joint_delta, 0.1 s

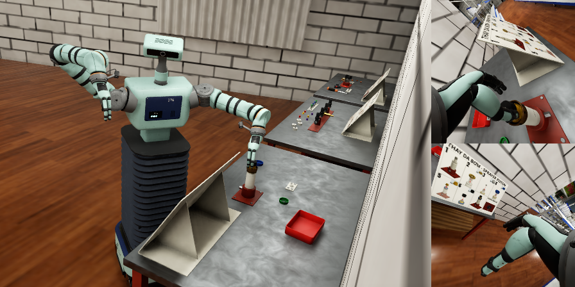R joints 26 134 3 113 140 -69 49, 420 -337 352, 0 0 -100, 100 0 0, 81, tips 13 -10 103, 18 89 104, 3 90 105. L joints 73 55 -40 82 101 -85 28, 626 209 174, 0 -1 -100, -83 56 -1, 47, tips 13 -8 105, 18 -68 105, 4 -68 105. Torso joints 231. Base. Camera 1769 -572 850, -81 43 -40, 43 90 10

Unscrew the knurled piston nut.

R497500502499500501499500 L517473493467489501494488t500497500i500500500m500500500 B500500500
